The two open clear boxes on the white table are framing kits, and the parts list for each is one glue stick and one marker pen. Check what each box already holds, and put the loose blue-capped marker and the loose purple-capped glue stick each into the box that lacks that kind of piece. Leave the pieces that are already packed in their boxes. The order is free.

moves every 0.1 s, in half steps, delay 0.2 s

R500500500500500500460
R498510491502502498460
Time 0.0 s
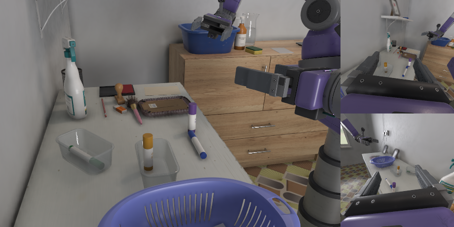C525 R531542503462507408410475535094e586472545 L539538378442507581581512557094e613475353

R496524479505504495460
R492536470511508488500
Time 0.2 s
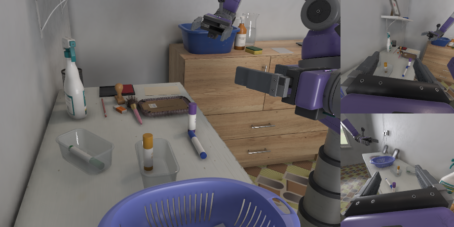C525 R531543502461508408410475536094e586472545 L539538378442507581581512557094e613475353

R490542467516512481465
R490544467519516477500
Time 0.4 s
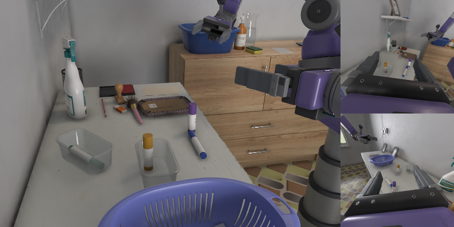C525 R530547499459512409410478537070e585472544 L539538378442507581581512557094e613475353

R493546466521518478500
R492546468521518476500
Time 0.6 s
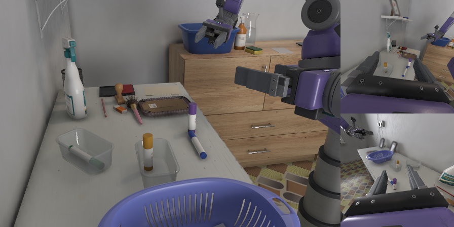C525 R529552496456522413411482541051e585470543 L538538378442507581581512557094e613475353

R492546468521516476500
R492546470521516476500
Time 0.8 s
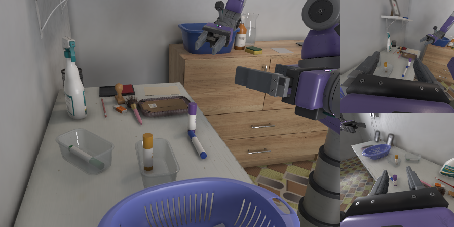C525 R528557492453532418412487546050e585468540 L539538378442507581581512557094e613475353

R492546468521516478500
R492546468521518478500
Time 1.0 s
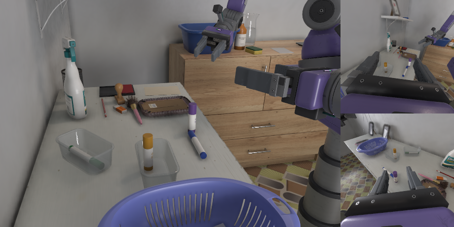C525 R527563488451545425415492551050e584467538 L539538378442507581581512557094e613475353

R494546468523518476500
R496544471523516476500
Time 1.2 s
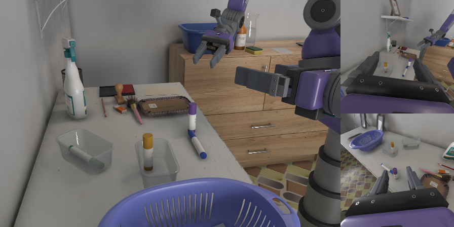C525 R526567485450552431417494555050e582467536 L539538378442507581581512557094e613475353

R496544471521516478500
R496544471519516477500
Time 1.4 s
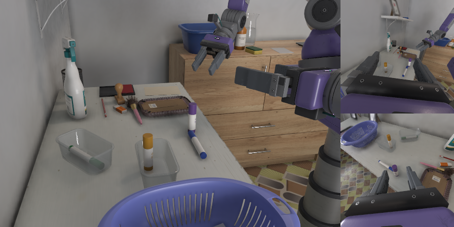C525 R526571482451562438420496560050e580466533 L539538378442507581581512557094e613475353

R496544471519516477500
R495538473516514483500
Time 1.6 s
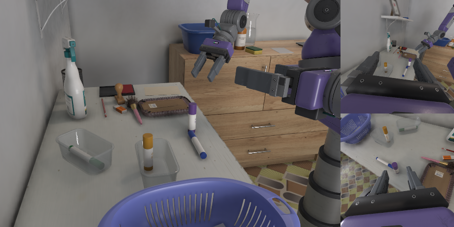C525 R525577478454572448424499565050e576467530 L539538378442507581581512557094e613475353

R497530475511508488500
R497520485507504495500
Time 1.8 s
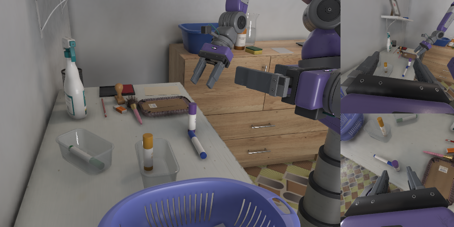C525 R525581475457577453427500568050e572467524 L538538378442507581581512557094e613475354

R497510493502502498500
hold
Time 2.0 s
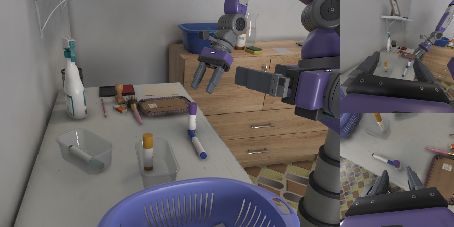C525 R525583473457579455427500569050e570468521 L538538378442507581581512557094e613475354

R498500500500502500500
R500500500
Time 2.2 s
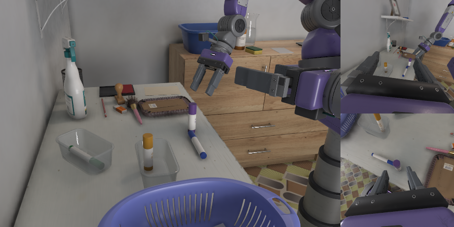C525 R525583473457579455428500569050e569468520 L539538378442507581581512557094e613475353

hold
R500500500
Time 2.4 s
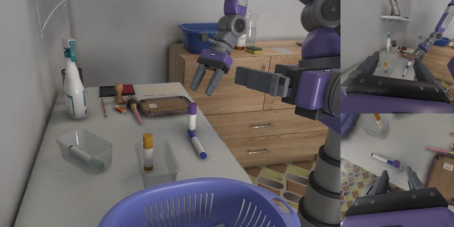C525 R524583473457579456428500569050e569468520 L539538378442507581581512557094e613475353

R493512494
R483530484
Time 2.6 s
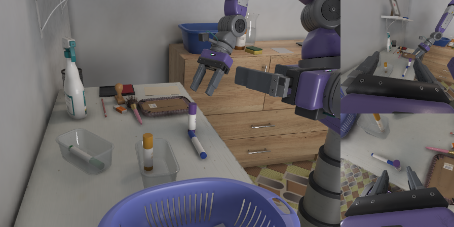C525 R525584473457579456428500569050e569468520 L539538378442507581581512557094e613475353

R475544474
R472548470
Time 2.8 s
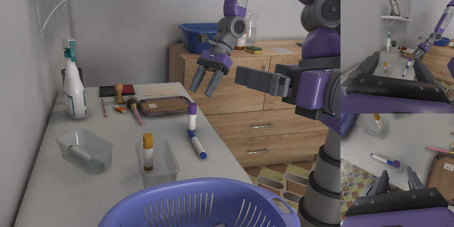C525 R523586471457579456428500569050e565470518 L539538378442507581581512557094e613475353

R477544475
R483534482500500500460
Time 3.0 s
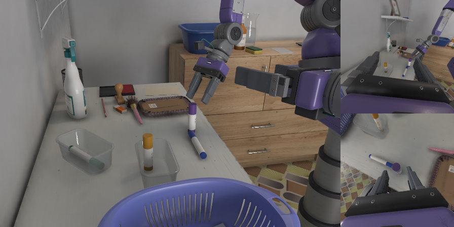C525 R520592468457579456428500569050e560475514 L538538378442507581581512557094e613475353

R488520489500500500460
R495508495500500500460
